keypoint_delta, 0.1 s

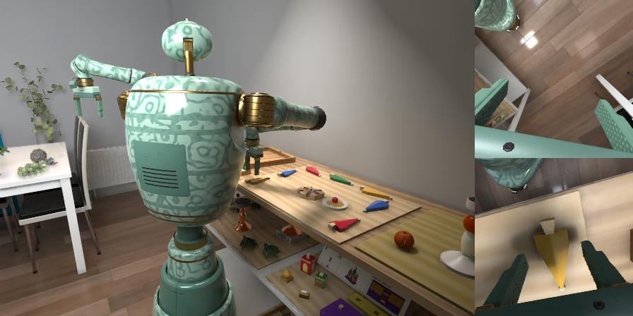R 68 440 1292, 0 100 0, -50 0 86, 68. L -669 173 1310, 0 100 0, -94 0 33, 110. Base. Camera 1372, 0 28 96, 100 0 0

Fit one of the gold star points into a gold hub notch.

R499512497497501499502501502 L500500500 B500500500
